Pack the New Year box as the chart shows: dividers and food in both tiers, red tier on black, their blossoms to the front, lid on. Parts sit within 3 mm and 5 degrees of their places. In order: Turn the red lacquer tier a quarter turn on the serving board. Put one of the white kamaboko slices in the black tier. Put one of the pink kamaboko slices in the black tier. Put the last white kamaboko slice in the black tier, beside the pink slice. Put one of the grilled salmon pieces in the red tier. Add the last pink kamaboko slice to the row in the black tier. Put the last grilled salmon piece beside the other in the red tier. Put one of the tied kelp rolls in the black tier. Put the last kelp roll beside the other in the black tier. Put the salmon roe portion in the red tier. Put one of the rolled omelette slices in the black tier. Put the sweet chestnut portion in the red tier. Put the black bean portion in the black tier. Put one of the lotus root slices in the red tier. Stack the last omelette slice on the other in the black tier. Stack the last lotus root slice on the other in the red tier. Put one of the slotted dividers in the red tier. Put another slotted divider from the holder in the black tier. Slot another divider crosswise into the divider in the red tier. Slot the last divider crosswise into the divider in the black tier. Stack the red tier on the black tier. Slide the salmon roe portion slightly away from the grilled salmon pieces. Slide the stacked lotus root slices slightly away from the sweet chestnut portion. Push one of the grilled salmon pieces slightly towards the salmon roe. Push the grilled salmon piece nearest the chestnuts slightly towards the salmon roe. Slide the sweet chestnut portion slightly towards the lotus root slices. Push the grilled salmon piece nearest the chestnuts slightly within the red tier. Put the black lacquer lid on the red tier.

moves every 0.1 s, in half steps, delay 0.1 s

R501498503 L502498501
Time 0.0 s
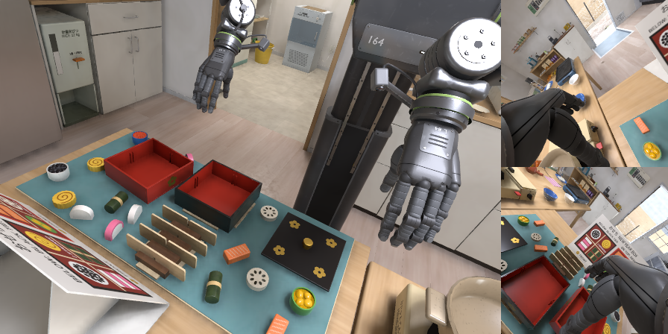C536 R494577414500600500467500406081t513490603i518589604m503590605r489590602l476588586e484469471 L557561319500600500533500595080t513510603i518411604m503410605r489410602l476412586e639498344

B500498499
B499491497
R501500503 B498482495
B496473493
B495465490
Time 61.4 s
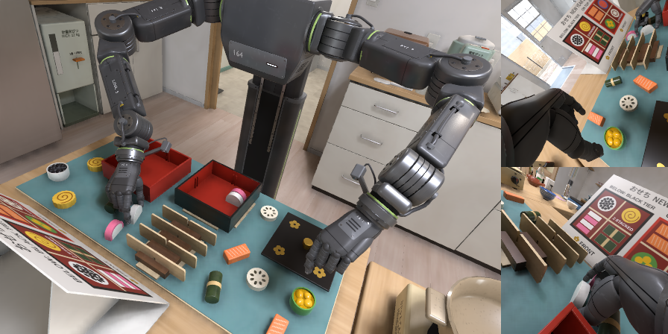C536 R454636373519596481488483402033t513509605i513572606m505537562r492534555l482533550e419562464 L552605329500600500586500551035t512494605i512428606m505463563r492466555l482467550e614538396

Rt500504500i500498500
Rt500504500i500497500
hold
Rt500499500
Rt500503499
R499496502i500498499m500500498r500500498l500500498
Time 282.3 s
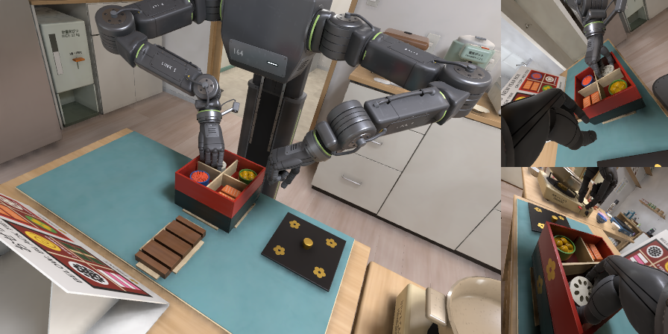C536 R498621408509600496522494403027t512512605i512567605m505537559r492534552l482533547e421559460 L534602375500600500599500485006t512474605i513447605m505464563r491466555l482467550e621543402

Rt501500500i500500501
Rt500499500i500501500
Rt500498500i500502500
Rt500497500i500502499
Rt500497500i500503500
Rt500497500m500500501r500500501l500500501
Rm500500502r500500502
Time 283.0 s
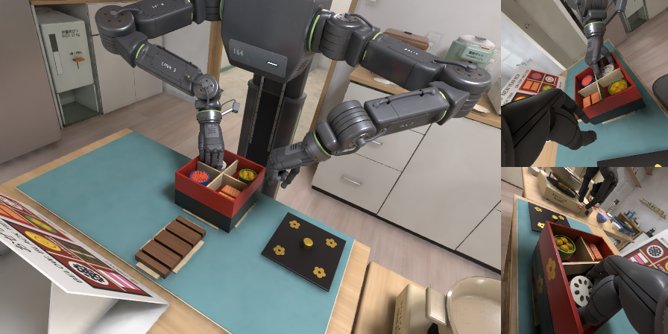C536 R498621408509600496522494403033t512508605i512571605m505537559r492534553l482533548e421559460 L534602375500600500599500485006t512474605i513447605m505464563r491466555l482467550e621543402

Rm500500503
Rt500499500r500500502l501500501
R499498502m500500502l501500501
R499494502l500500501
R499488502r500500501l500500501
R499478502l500500501
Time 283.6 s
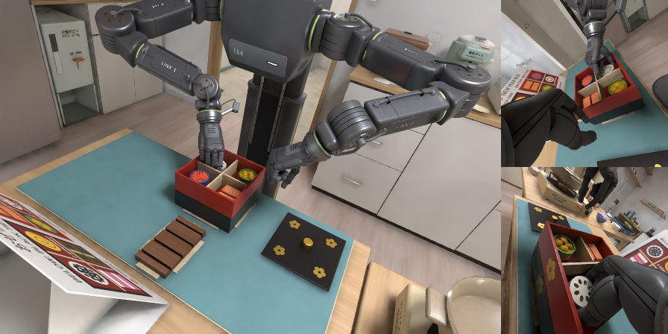C536 R498621408509600496522494403034t512507605i512572605m505537562r492534555l482533549e421559460 L534602375500600500599500485006t512474605i513447605m505464563r491466555l482467550e621543402

R498470504
R498460504
R499456502
R501452503e495462493
R503462495500506500500e505472487
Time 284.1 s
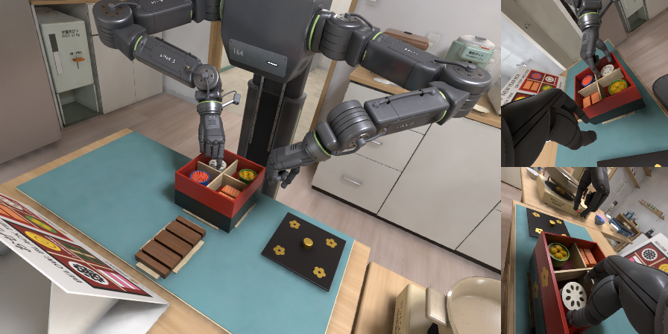C536 R498613408509600496522494403034t512507605i512572605m505537562r492534556l482533550e420554460 L534602375500600500599500485006t512474605i513447605m505464563r491466555l482467550e621543402

R507474481502516501500
R516486454503534504500
R527492424505558507500e584500424
R537496400506578510500e621474398
R545496386508588511500e649456392
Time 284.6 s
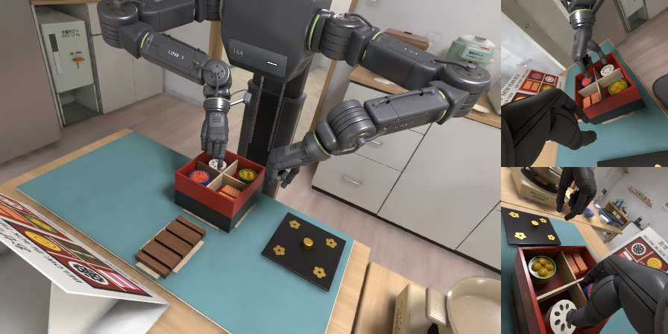C536 R501610398506600498496498400034t512507605i512572605m505537562r492534556l482533550e430552449 L534601375500600500599500485006t512474605i513447605m505464563r491466555l482467550e621543402

R542494396506582510500e650452408
R533494418504566509500e627462435
R519494449502544505500e590472460
R508494475
hold
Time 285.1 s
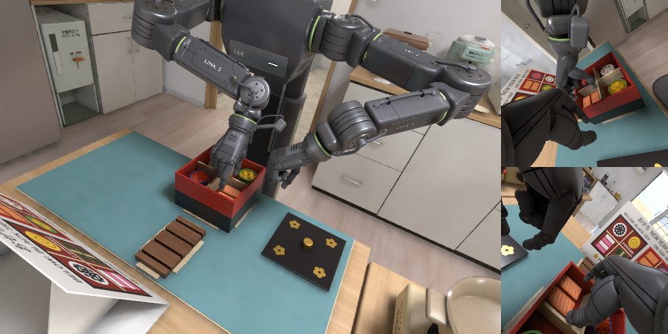C536 R507610382500600501454501411034t512507605i512572605m505537562r492534556l482533550e453544436 L534601375500600500599500485006t512474605i513447605m505464563r491466555l482467550e621543402

hold
hold
hold
R500500500500502500500t500505500i500495500
R499502502t500511500i500489500
R499502502t500511500i500488500
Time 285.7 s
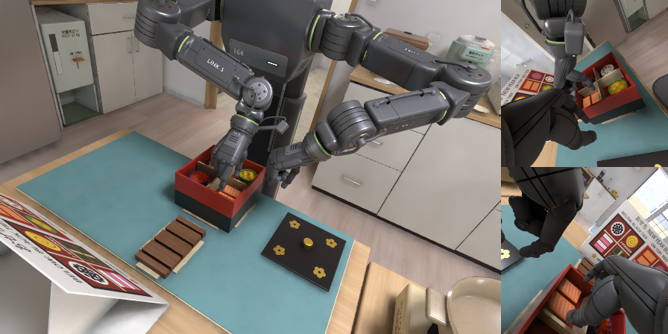C536 R507610381500600501453501412028t512511605i512567605m505537562r492534556l482533550e454544436 L534602375500600500599500485006t512474605i513447605m505464563r491466555l482467550e621543402

R499502502t500511500i500488500
R499502502t500503500i500494500
R501502503t500503500i500496500
R501502503t500500499i500497500
Rt500504499i501495499m500500499r500500499l500500499
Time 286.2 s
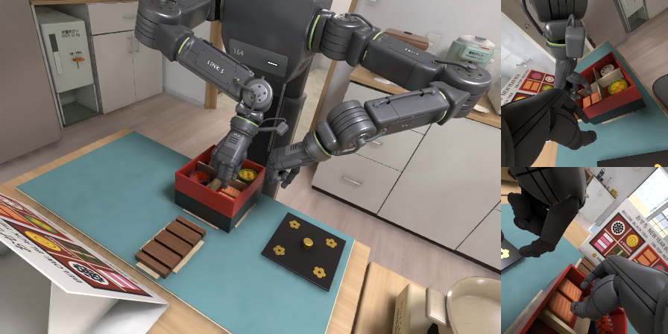C536 R508610381500600501453501412013t512520605i512556606m505537562r492534556l482533550e454544436 L534602375500600500599500485006t512474605i513447605m505464563r491466555l482467550e621543402

R499502502498500499500t500502500i500499500m499500500r500501500l501500500
R499502502t500502500i500498499
R499510502t500502500i500498500m500500499r500500499l500500499
R499516502t500501500i500502500m500500501r500499500l500500501e504520500
R499528502e503536504
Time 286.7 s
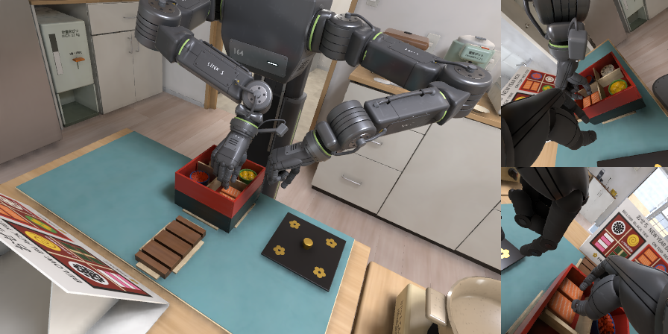C536 R508612381500600500453500412009t513523604i513553605m505537562r492534555l482533549e454546436 L534602375500600500599500485006t512474605i513447605m505464563r491466555l482467550e621543402

R499536502m500500501r500500501l500500501e504544505
R499532502e504540505
R499524502
R498512504
R495504504
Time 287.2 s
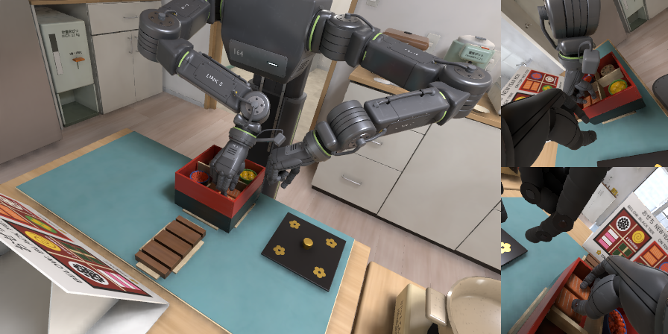C536 R508617381500600500453500412010t513523604i513555605m505537563r492534556l482533550e454552437 L534601375500600500599500485006t512474605i513447605m505464563r491466555l482467550e621543402

R495504506
R492504507
R489504508
R488504510
R489504508
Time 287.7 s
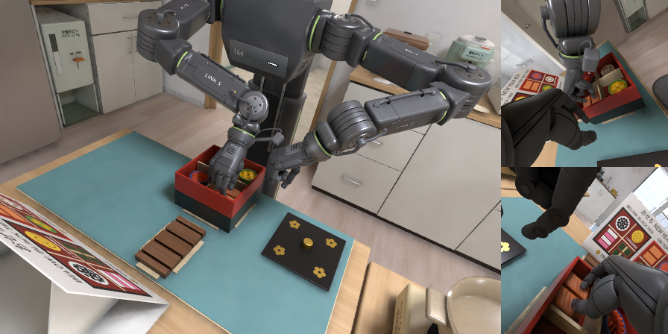C536 R506617381500600500453500412009t513524604i513555605m505537563r492534556l482533550e453552437 L534602375500600500599500485006t512474605i513447605m505464563r491466555l482467550e621543402

R492504507i499501501
hold
R495504504t498499501
Rt499500500
Ri499502500
Ri499503500
hold
R498506504
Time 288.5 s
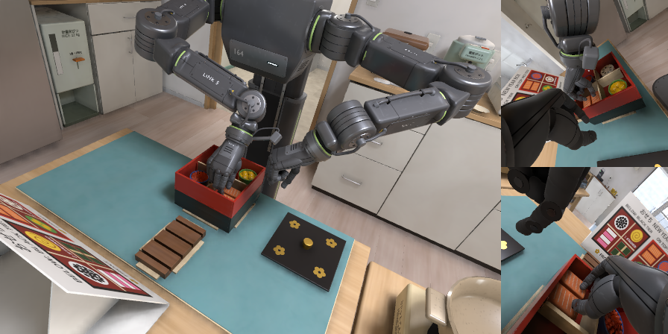C536 R506617382500600500453500412009t513524604i513555605m505537563r492534556l482533550e452552438 L534601375500600500599500485006t512474605i513447605m505464563r491466555l482467550e621543402

R498508504
R498510504
Ri499503501
Rt500499501
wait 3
R495510504i499504500
hold
R492510507
R489510508t499498500
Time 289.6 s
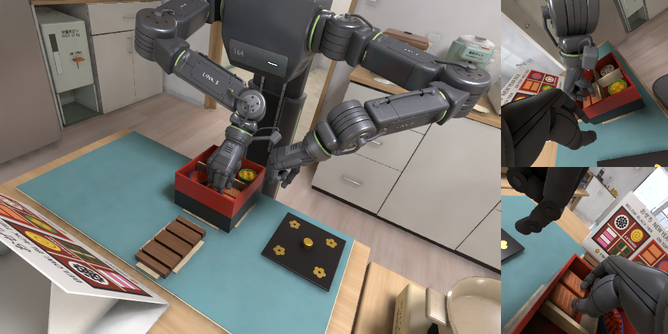C536 R505617382501600500453500412009t514524605i512556605m505537563r492534556l482533550e451552438 L534601375500600500599500485006t512474605i513447605m505464563r491466555l482467550e621543402

R489510508
R489510508t497497500
R489510508i499502501
R489510508t496497500
Rt495497500i499501501
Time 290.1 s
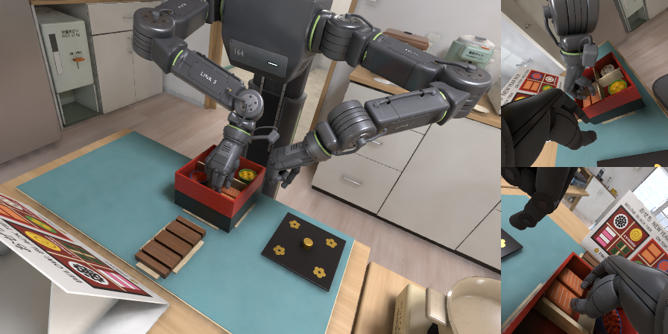C536 R504617383501600499453500412010t514523604i512556605m505537563r492534556l482533550e450552438 L534601375500600500599500485006t512474605i513447605m505464563r491466555l482467550e621543402

Rt496498500
hold
hold
R498502504t499500500
R501494503e510488494
R508492497i500502500
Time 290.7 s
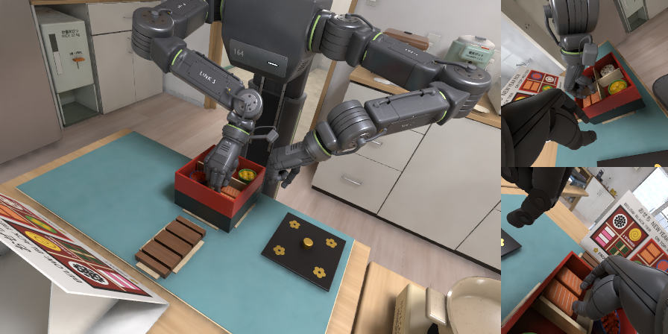C536 R504617383500600500453500412012t510522604i512556606m505537563r492534556l482533550e450552438 L534602375500600500599500485006t512474605i513447605m505464563r491466555l482467550e621543402

R517492493t502501500i500502500
R522494491i500499500
R525496490
Rt501501500
hold
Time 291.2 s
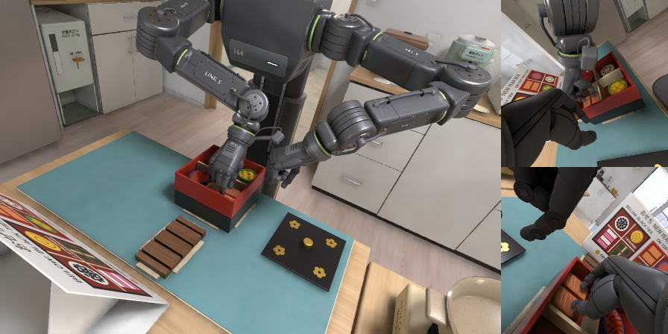C536 R508616381500600500453500412011t512523604i512556606m505537563r492534556l482533550e454551437 L534601375500600500599500485006t512474605i513447605m505464563r491466555l482467550e621543402

hold
hold
R501488503e501488498 L517496497500498500500t500503500i499497500
R501474503e505476494 L540492491500494500500t500508500i499492500
R501460503e504462493 L582486479500488500500t500514500i500487500
R499454502e501458494 L616484469500482500500t500516500i500484500
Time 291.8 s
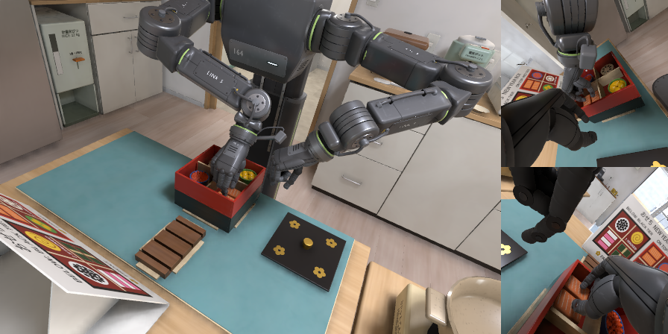C536 R508614381500600500453500412010t513523604i512556606m505537563r492534556l482533550e454548436 L537601374500600500599500487013t512479605i512442605m505464563r491466555l482467550e624542405

R500460500500492500500e491474500 L641486462500480500500
R503470495503480499500e484498505 L646492460500478500500
R507476490508460497500e474522511 L622494468500482500500
R511478483511442496500e470532514 L590498476501486498500
R514480478515424497500e469530516 L551498488
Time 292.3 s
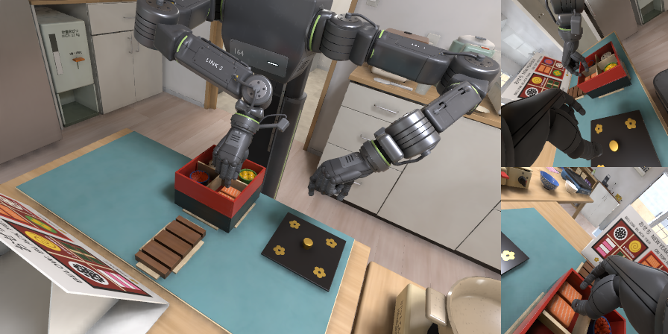C536 R509607380501600503465503406010t513523604i512556606m505537563r492534556l482533550e451547437 L564599366499600500600501500034t512493605i512428605m505464563r491466555l482467550e635538419

R514484476517416497500e481520511
R515490474516410499500e498524504
R518494473516408499500e512522499 L501498503498500499500
R520500474517408502500
R522504475516408504500
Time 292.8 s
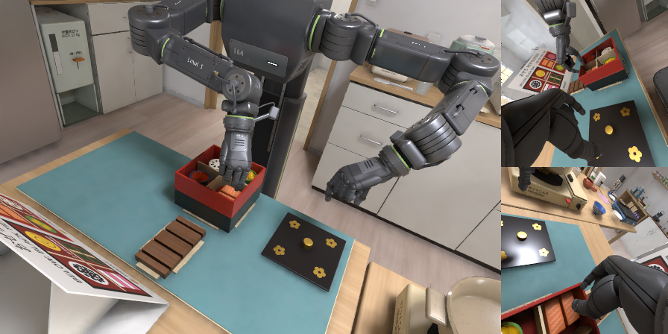C536 R512605374496599515523515404010t513523604i512556606m505537563r492534556l482533550e450551438 L568599365500600500600500502034t512493605i512428605m505464563r491466555l482467550e636538420

R522512475514412507500
R520518479512418508500
R517518484508434506500
R511514492504452505500
hold
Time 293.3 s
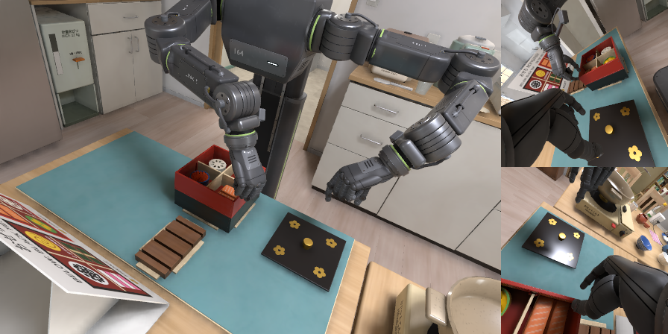C536 R516608370481596518570526433010t513523604i512556606m505537563r492534556l482533550e462553435 L568599365500600500600500502034t512493605i512428605m505464563r491466555l482467550e636538420

R502502501499488502500
R499500502499496502500
hold
hold
hold
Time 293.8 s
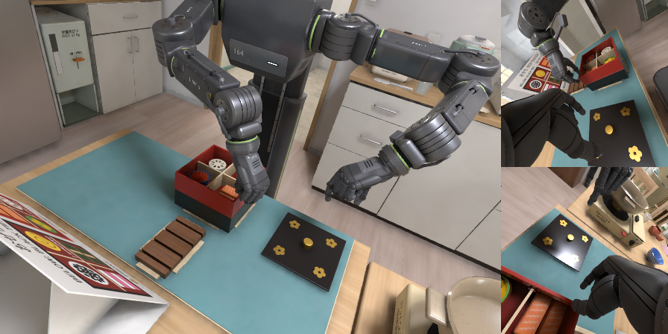C536 R516609369479596517575527439010t513523604i512556606m505537563r492534556l482533550e464553435 L568599365500600500600500502034t512493605i512428605m505464563r491466555l482467550e636538420

Rt500499501i500501500 L499498502
Rt500492502i500509501m500500507r500500502l500500501
Rt500481501i502519501m499510527r499502522l501497511
Rt500475500i502526499m498535540r497523543l499508531
Rt500475498i503519499m497546535r497547543l496535539
Rt500483497i504515497m499538516r499548525l493552526
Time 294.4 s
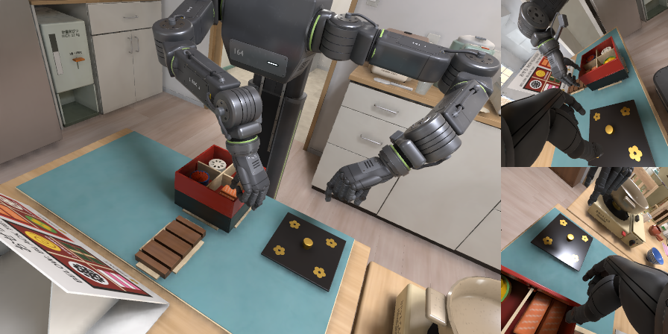C536 R516609369478596517575527439061t512499606i514581606m503564603r489552597l481539581e464553435 L568599365500600500600500502034t512493605i512428605m505464563r491466555l482467550e636538420

Rt500490497r500533506l493546506
Ri502504499m501512499r501513499l498526494
Ri501504499r500509498l500510495
Rt500500501r500506499
Rt500500501r500505499
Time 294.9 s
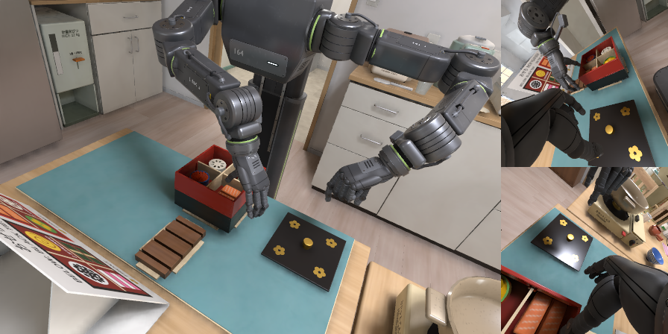C536 R516609369478596517575527439081t512489603i518589604m503589605r490588602l476586587e464553435 L568599365500600500600500502034t512493605i512428605m505464563r491466555l482467550e636538420

hold
R500504504
R500518504
R500536504
R500548504500498500500
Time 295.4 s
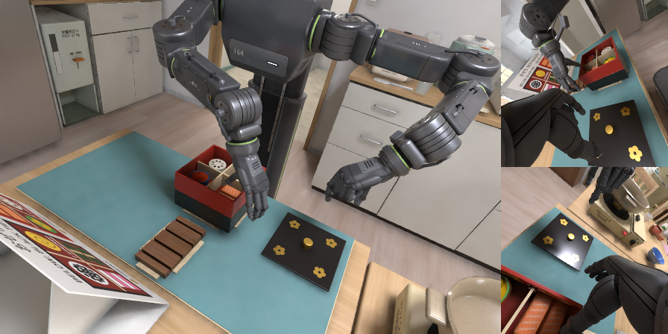C536 R516611369478596517575528439081t512490603i518589604m503589605r490590602l476586587e464555435 L568599365500600500600500502034t512493605i512428605m505464563r491466555l482467550e636538420

R500552504
R500548504
R500538504500500500500
R498526504
R498514504
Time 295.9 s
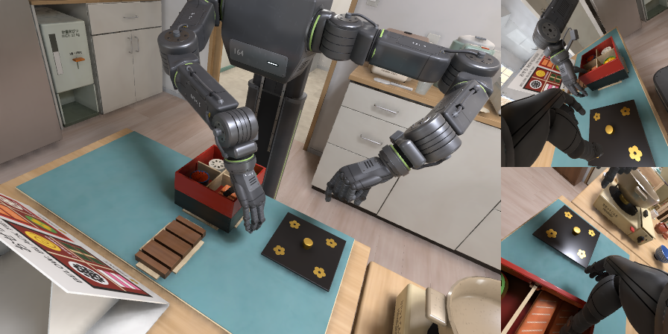C536 R516621369478596517575528440081t512490603i518589604m503589605r490590602l476586587e467560436 L568599365500600500600500502034t512493605i512428605m505464563r491466555l482467550e636538420

hold
R495502504
R493500505
R490500506
R490498506
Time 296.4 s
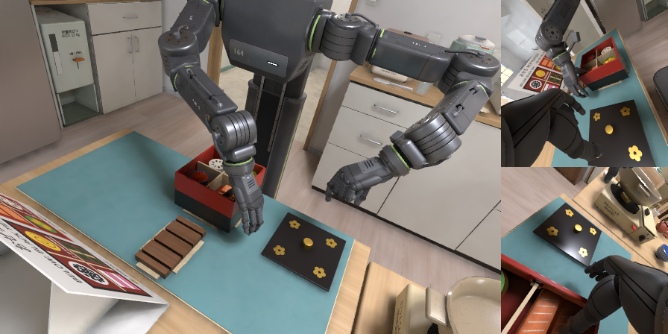C536 R515622370478596517575528440081t512489603i518589604m503589605r490590602l476586587e466560436 L568599365500600500600500502034t512493605i512428605m505464563r491466555l482467550e636538420

R490498506
R492498507
R493498505
Rt501500500
hold
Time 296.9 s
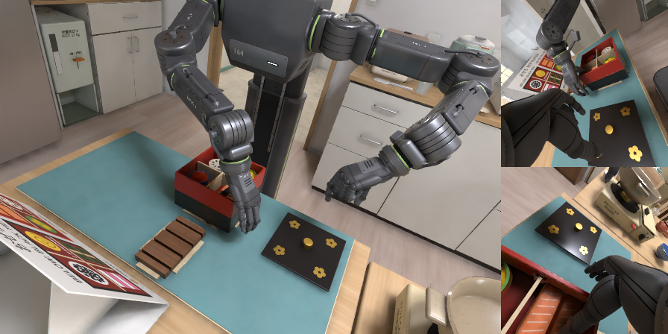C536 R514621370478596517575528440081t513489603i518589604m503589605r490590602l476586587e465560436 L568599365500600500600500502034t512493605i512428605m505464563r491466555l482467550e635538420

hold
R498502504
R498504504
R498504504
R498502504t500501500
R495502506
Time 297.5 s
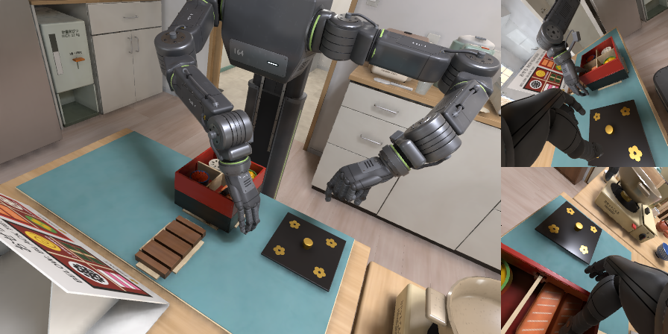C536 R514622370478596518575528440081t513489603i518589604m503589605r490590602l476587586e465560437 L568599365500600500600500502034t512493605i512428605m505464563r491466555l482467550e636538420

R492502507
R489502508t500501500
R489500508t500501500
R490502506
Re496496498
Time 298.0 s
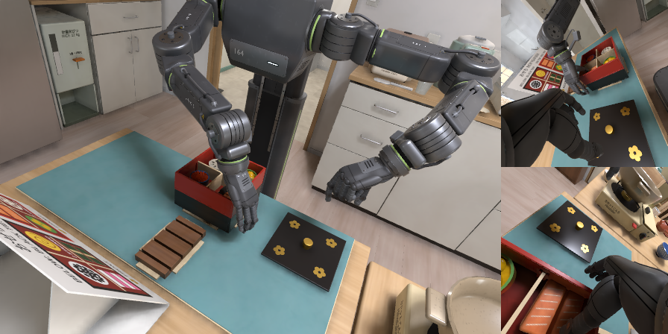C536 R512622371478596518575528440081t513490603i518589604m503589605r490590602l476587586e463561437 L568599365500600500600500502034t512493605i512428605m505464563r491466555l482467550e636538420

R494502504
hold
Rt499501500
hold
Rt499502500
hold
Rt499501500
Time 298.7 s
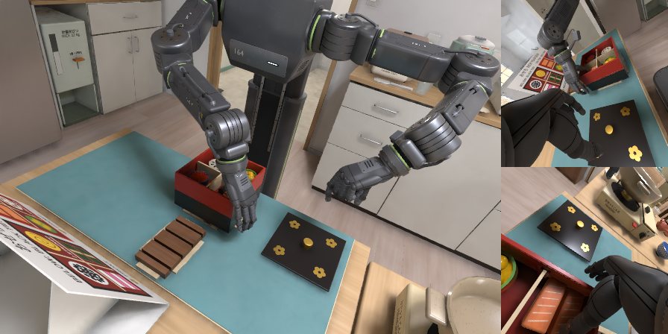C536 R512622371478596518575528440081t513491603i518589604m503589605r490590602l476587586e462560437 L568599365500600500600500502034t512493605i512428605m505464563r491466555l482467550e635538420

hold
hold
hold
hold
hold
hold
hold
hold
hold
hold
hold
Rt498501500
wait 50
Rt498501500
hold
hold
hold
hold
hold
hold
hold
hold
hold
hold
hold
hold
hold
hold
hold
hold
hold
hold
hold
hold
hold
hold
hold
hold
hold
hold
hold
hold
R498496504
R496490503
R496484498499510497500
R494480495499522497500
R491484487498544499500t501499501
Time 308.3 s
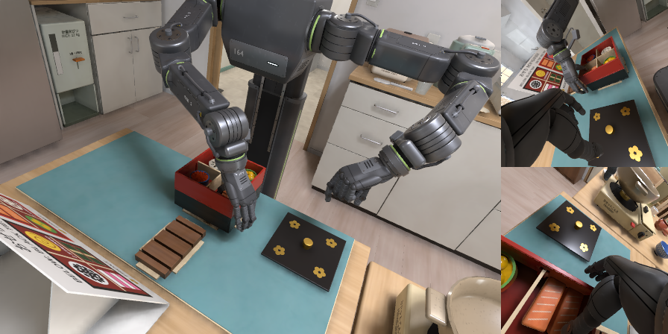C536 R512620371480596519572528437081t511492602i518589604m503589605r490590602l476587586e461559437 L568599365500600500600500502034t512493605i512428605m505464563r491466555l482467550e635538420

R485490481500564500500t501498501
R480494478500580500500
R475496478500588500500t501499500
R471496483498590499500
R471496487498592499500
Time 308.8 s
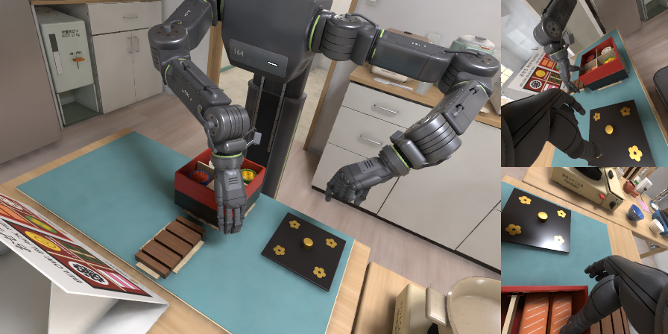C536 R508619367492596527531528409081t512490603i518589604m504589605r490590602l476587586e461557436 L568599365500600500600500502034t512493605i512428605m505464563r491466555l482467550e636538420

R470496494498590499500
R471496496500586500500
R476496499500570500500
R483498503500550500500
R491506504500528500500
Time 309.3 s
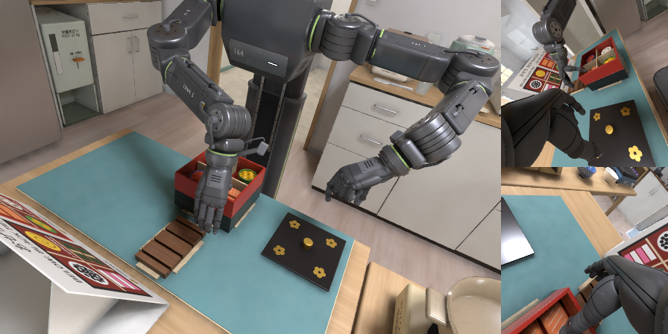C536 R503619365507596527478528406081t513489603i518589604m504589605r490590602l476587586e460557436 L568599365500600500600500502034t512493605i512428605m505464563r491466555l482467550e636538420

R495514504
R498514504
hold
hold
hold
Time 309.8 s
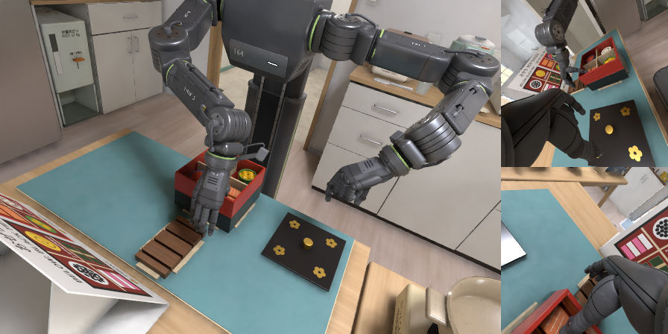C536 R503621365509596527473528408081t513489603i518589604m504589605r490590602l476587586e461558437 L568599365500600500600500502034t512493605i512428605m505464563r491466555l482467550e636538420

hold
R498504504
R498506504
R498506504
R496504503
R495502504
R493500505
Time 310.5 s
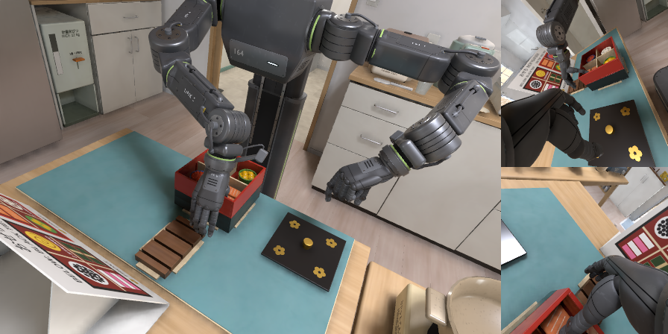C536 R503622365509596527473528408081t513489603i518589604m504589605r490590602l476587586e461559437 L568599365500600500600500502034t512493605i512428605m505464563r491466555l482467550e636538420

R490500506
R490500506t499502501
R490500506
hold
Rt498503501
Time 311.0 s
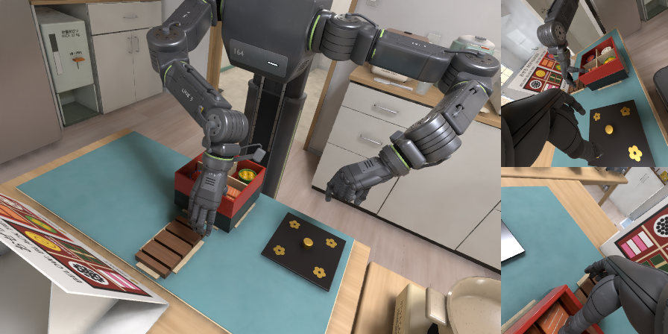C536 R501622366509596527473528408081t514488603i518589604m504589605r490590602l476587586e459559437 L568599365500600500600500502034t512493605i512428605m505464563r491466555l482467550e636538420

R496500503t498504501
Rt497504501
hold
Rt497504501
Rt498505501
hold
R499504502
R499506502t498505502
R498506504
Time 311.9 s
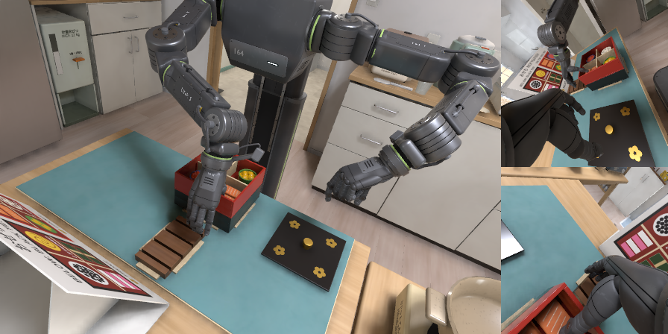C536 R501622366509596527473528408081t512488603i518589604m504589605r490590602l476587586e459559437 L568599365500600500600500502034t512493605i512428605m505464563r491466555l482467550e635538420

R495504504
R495504506497500501500
R493504505t499506501
R491504504
R490504506t498506501
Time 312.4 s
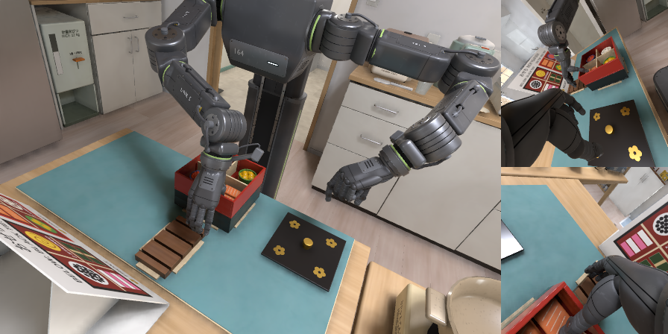C536 R500622367509596527473528408081t514489603i518589604m504589605r490590602l476587586e458559438 L568599365500600500600500502034t512493605i512428605m505464563r491466555l482467550e635538420

Rt497507502
Rt496505501
hold
Rt495506501
Rt494507501
hold
Rt493506501
Rt493504500
Rt492504500
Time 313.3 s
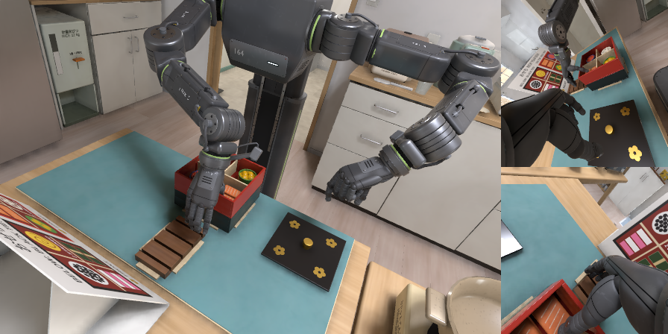C536 R500622367509596527473528408081t514490603i518589604m504589605r490590602l476587586e458559438 L568599365500600500600500502034t512493605i512428605m505464563r491466555l482467550e635538420

hold
Rt492504500
hold
Rt492504500
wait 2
Rt493505500
hold
Rt494504500
Rt494504500
hold
